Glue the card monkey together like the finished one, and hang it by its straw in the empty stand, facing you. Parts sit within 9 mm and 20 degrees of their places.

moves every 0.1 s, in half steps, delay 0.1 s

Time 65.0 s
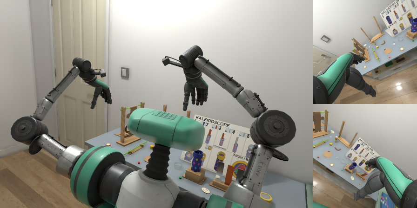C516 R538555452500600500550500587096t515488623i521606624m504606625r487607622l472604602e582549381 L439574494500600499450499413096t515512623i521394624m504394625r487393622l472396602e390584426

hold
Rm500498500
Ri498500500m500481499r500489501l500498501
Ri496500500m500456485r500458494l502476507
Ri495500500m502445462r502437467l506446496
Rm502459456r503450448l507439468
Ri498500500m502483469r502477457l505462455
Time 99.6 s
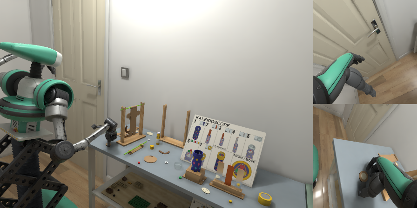C516 R431669570500600500482500598025t516519607i517575607m506543574r490540566l479540560e394634478 L279574683500600499442499418096t515512623i521394624m504394625r487393622l472396602e214563607

R500506500
hold
R500504500
R500506500
R500500500
Ri499501501
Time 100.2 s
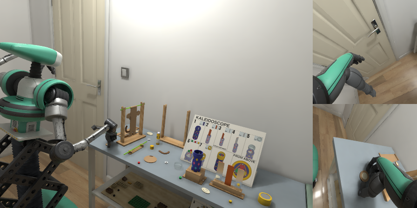C516 R431670570500600500482500598025t516519607i517575607m506543574r490540566l479540560e394634478 L279574683500600499442499418096t515512623i521394624m504394625r487393622l472396602e214563607

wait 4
Rt501501500i500499501
R500500498t501505500i500495501
Ri501495500
Ri501495500
Ri501495500
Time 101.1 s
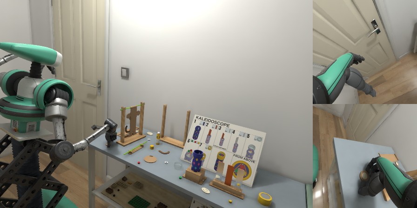C516 R431670570500600500481500598019t517523607i517571608m506543574r490540566l479540560e394634478 L279574683500600499442499418096t515512623i521394624m504394625r487393622l472396602e214563607

Rt500497500i500499500
Rt500499499i500497499m500500498r500500499l500500499
R500502500t500501499m500500497r500500497l500500497
Rt500503499i501496499m500500497
Rm500500497r500500497l500500497
Rm500500497r500500497l500500498
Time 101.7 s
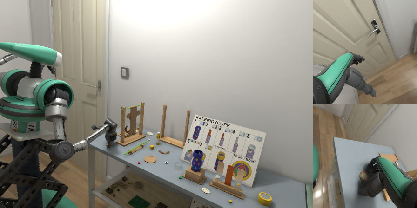C516 R431670570500600500482500598018t517522606i517568607m506543571r491540563l479540557e394634478 L279574683500600499442499418096t515512623i521394624m504394625r487393622l472396602e214563607

Ri500496499m500500497l500501498
Rm500500497r499501497l500501498
hold
Rm500501498l500500498
hold
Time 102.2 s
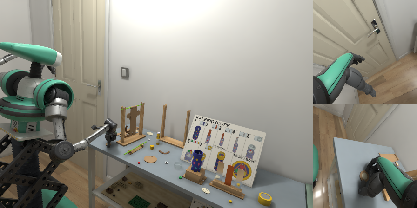C516 R431670570500600500482500598018t517523607i517568608m506544566r490541559l478541554e394634478 L279574683500600499442499418096t515512623i521394624m504394625r487393622l472396602e214563607

R500500500
R500498500
R500494500
R500490500
R500488502
R500486502
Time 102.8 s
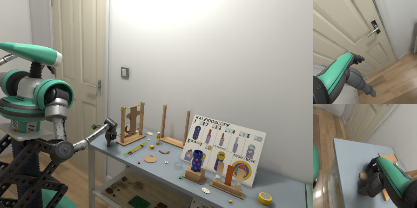C516 R431669570500600500481500598019t517523607i517568608m506544566r490541559l478540553e395634478 L279574683500600499442499418096t515512623i521394624m504394625r487393622l472396602e214563607

R499488506500504500500
R497490515500512500500
R494492532500528500500
R492492552500544500500
R493492573502554500500e486536554
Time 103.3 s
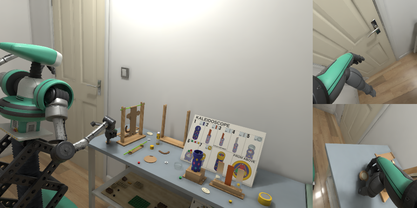C516 R430666575500600500496500600019t517523607i517568608m506544566r490541559l478540553e394635480 L279574682500600499442499418096t515512623i521394624m504394625r487393622l472396602e214563607

R498492586502558498500e488544576
R511492600502554498500e500544598
R525492609502548500500e514536615
R538492613500540500500e522522624
R544494612500534500500t500503499i501495498r500501499
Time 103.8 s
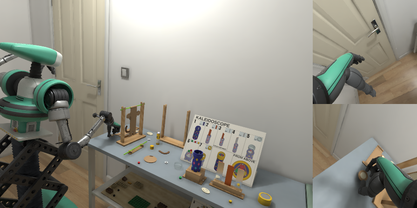C516 R434664603500600500544500590018t517523606i517568608m506544566r490541559l478540553e395646508 L279574683500600499442499418096t515512623i521394624m504394625r487393622l472396602e214563607

R548496611502530500500
R547496609502528498500
R548496611500528498500e529476609
R548496611500528500500e538462603
R544498606502526500500e544450591
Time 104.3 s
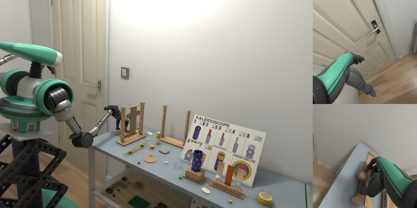C516 R446663632500600499566501575018t517523607i517568608m506544566r490542558l478540553e403641538 L279574683500600499442499418096t515512623i521394624m504394625r487393622l472396602e214563607

R541500596502524500500e540444582
R531512567502518500500e533454555
R519526537502510500500e517476525
R509526513
R502514502t499502499i501496499
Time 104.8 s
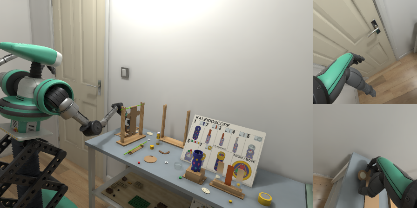C516 R453667648500600500575500566018t517523607i517568608m506544566r490542558l478540553e410632551 L279574683500600499442499418096t515512623i521394624m504394625r487393622l472396602e214563607

Rt499501499r500500501l501500501
Rm500500501
Rm500500502r500499502l501500502
hold
hold
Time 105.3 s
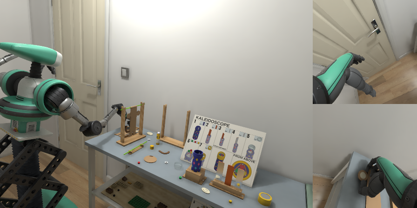C516 R453667648500600500575500566018t517523607i518568608m506544567r490541560l479540554e410632551 L279574683500600499442499418096t515512623i521394624m504394625r487393622l472396602e214563607

R500500500500502500500
R502500498
R503502495
R503506495
R502508498
R500508500
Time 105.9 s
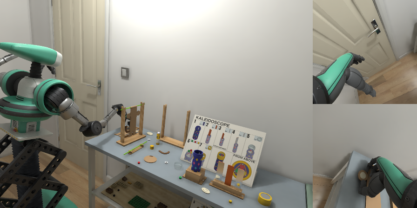C516 R453668647500600500576500565018t517523607i518568608m506544567r490541560l479540555e410632550 L279574683500600499442499418096t515512623i521394624m504394625r487393622l472396602e214563607

R500506500
R500504500
R500504500
R500504500
R500500500
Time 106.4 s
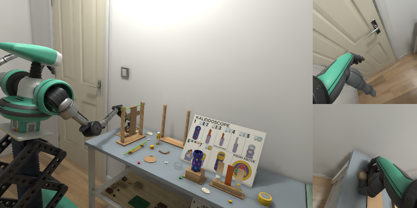C516 R453670647500600501576500565018t517523607i518568608m506544567r490541560l479540555e409633550 L279574683500600499442499418096t515512623i521394624m504394625r487393622l472396602e214563607

hold
hold
hold
hold
hold
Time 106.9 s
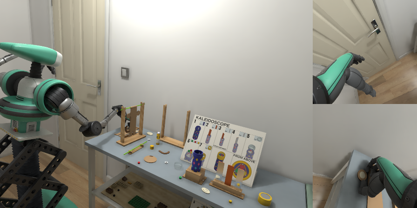C516 R453670647500600500576500565017t517523607i518567608m506544567r490541560l479540555e409633550 L279574683500600499442499418096t515512623i521394624m504394625r487393622l472396602e214563607

R504498497
R505498495
hold
hold
hold
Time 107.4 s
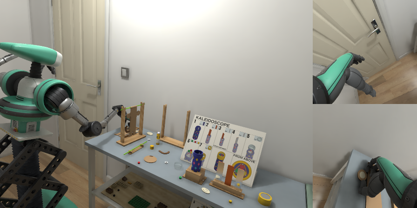C516 R454670647500600500576500565017t517523607i518567608m506544567r490541560l479540555e410633550 L279574683500600499442499418096t515512623i521394624m504394625r487393622l472396602e214563607

Ri500499500
Rt499500500i500499500
Rt500499500i500501500
Rt500498500i500502500
Rt500496500i500505500m500500501r500500501
Rt499495500i499508500m500499503r500500502l500500502
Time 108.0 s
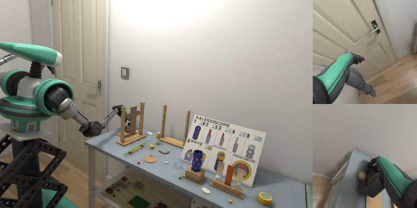C516 R454670647500600500576500565019t516522607i518568608m506544568r490541560l479540555e410633550 L279574683500600499442499418096t515512623i521394624m504394625r487393622l472396602e214563607

Rt500497500m500499505r500499504
hold
Rm500500503r500499503l500500502
Rm500500502r500500502
hold
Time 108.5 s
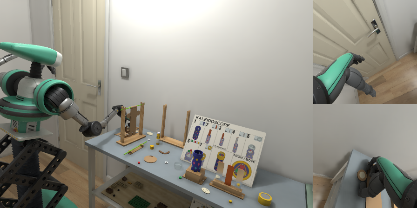C516 R454670647500600500576500565026t516518607i517576608m506543573r490540565l478540558e410633550 L279574683500600499442499418096t515512623i521394624m504394625r487393622l472396602e214563607

Rl500499501
R498498500500496500500
R496498503500484500500
R493500505498476500500l501500501
R493500505498474498500
R495500505500480500500
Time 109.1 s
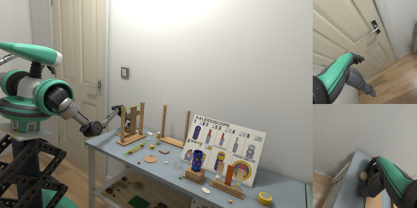C516 R453670648500600500567500574026t516518607i517576608m506543574r490540566l479539559e411632549 L279574683500600499442499418096t515512623i521394624m504394625r487393622l472396602e214563607

hold
R498498500
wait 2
R500500500
hold
Rt500505500i500495500
hold
